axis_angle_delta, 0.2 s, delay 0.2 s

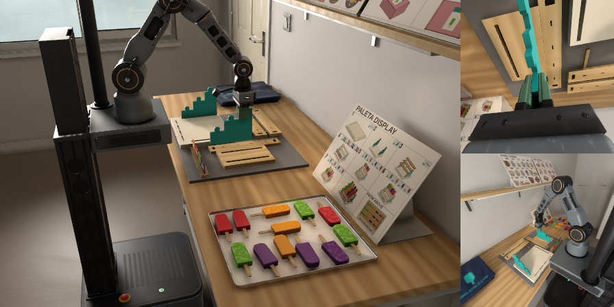R 459 -87 172, 0 0 -100, 1 100 0, 9. Base. Camera 12 -1536 775, 23 86 -45, 96 -27 -1

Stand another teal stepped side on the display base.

position: -3.8 8.4 0.5; rotation: 0.78 0.62 0.10 0.3; gripper: 0.0
base: 0.0 0.0 0.0
